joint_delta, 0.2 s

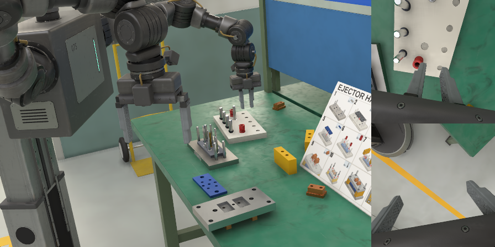R joints 149 51 -136 123 -76 31 -112, 411 -389 1221, 0 0 -100, 99 -13 0, 110. L joints 94 57 -120 73 -64 10 34, 518 555 941, 0 0 -100, 96 29 0, 25. Torso joints 835. Base. Camera 646 -1220 1568, -19 91 -36, 98 16 -11

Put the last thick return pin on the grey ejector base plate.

L495547488467511514425500 B500500500
